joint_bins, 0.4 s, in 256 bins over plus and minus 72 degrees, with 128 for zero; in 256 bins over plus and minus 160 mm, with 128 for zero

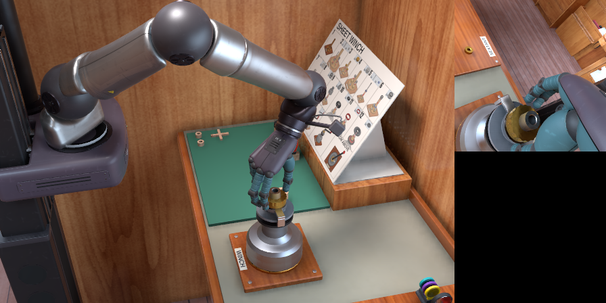R joints 42 58 49 92 124 -91 -6, 455 -153 192, 0 0 -100, -84 -54 0, 59, tips 15 10 124, 24 84 125, 7 84 125, -10 40 66, -21 40 59. Torso joints 802. Base. Camera 206 -1041 954, 14 81 -57, 98 -19 -3

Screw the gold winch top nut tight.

137 116 132 160 85 155 86 159 128 128 128 128 128 128 128 128 128 128 128 128 128 127 129 127 128 128 128
